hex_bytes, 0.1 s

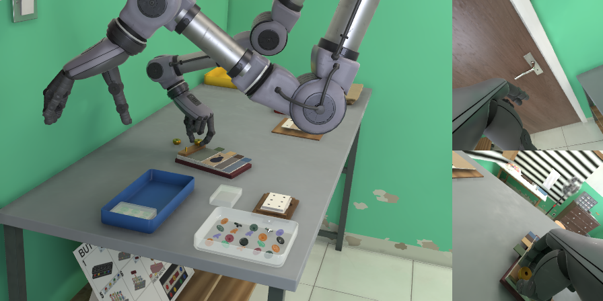R -42 576 1609, 0 100 0, 93 0 -36, 19, tips 15 30 124, 22 64 125, 5 63 125, -12 42 56, -28 40 51. L -204 309 946, 0 100 0, 100 0 0, 96, tips 15 12 123, 26 -105 124, 5 -106 125, -16 -106 122, -40 -102 103. Base. Camera 626, 2 35 94, 100 -6 0

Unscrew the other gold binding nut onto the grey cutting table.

7FD8047FD7FF7FE902CA4800800800800800800800800800800800800800800800800800800800800800000800800800800800800800800800800800800800800800800800800
